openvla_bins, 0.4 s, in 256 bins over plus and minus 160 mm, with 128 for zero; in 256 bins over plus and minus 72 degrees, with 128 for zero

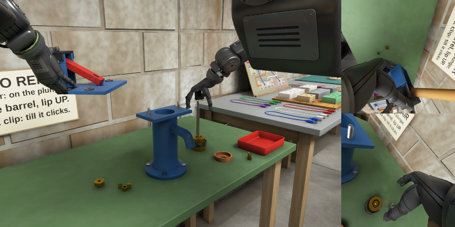R 108 -24 984, 2 96 27, -88 -12 46, 78, tips 12 -6 104, 20 85 105, 6 84 106, -8 34 55, -18 33 50. L -279 -112 659, 15 -20 97, -11 -98 -19, 81, tips 13 10 103, 19 -95 102, 4 -94 105, -9 -96 100, -24 -82 89. Base. Camera 414, -2 -96 -27

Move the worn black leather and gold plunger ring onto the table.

129 180 142 128 128 128 247 128 128 128 128 128 128 128 128 128 128 128 128 128 128 128 128 128 128 128 128 128 244 128 128 128 128 128 128 128 128 128 128 128 128 128 128 128 128 128 128
